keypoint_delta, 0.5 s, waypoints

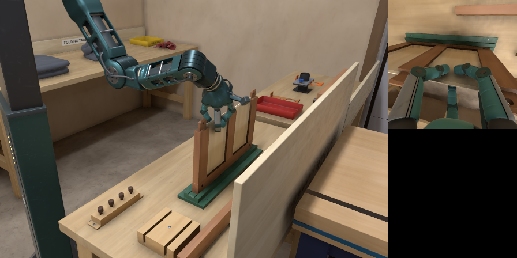R 89 421 918, 10 97 22, -88 19 -43, 12, tips 0 -15 149, 10 6 148, -14 8 150. Base. Camera 1422, 1 43 90, 100 -3 0

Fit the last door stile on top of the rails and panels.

R505435473544493510462508476t500478503i521513505m481510503 B500500500
